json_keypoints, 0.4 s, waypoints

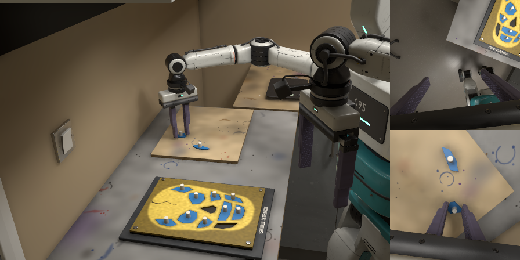R 497 -535 31, 0 0 -100, 98 18 0, 34. L 374 234 289, 0 0 -100, 0 -100 0, 128. Base. Camera 754 873 779, -19 -87 -46, -97 24 -6
{"right": {"points": [497.3, -534.3, 151.4, 470.7, -539.5, 31.5, 523.5, -530.0, 31.3]}, "left": {"points": [373.8, 233.9, 409.3, 373.9, 159.8, 289.4, 373.6, 307.8, 289.2]}, "base": [0.0, 0.0, 0.000]}

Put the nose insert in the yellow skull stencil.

{"right": {"points": [497.3, -534.7, 151.4, 487.2, -536.7, 31.4, 506.9, -532.9, 31.4]}, "base": [-0.1, 0.1, 0.000]}
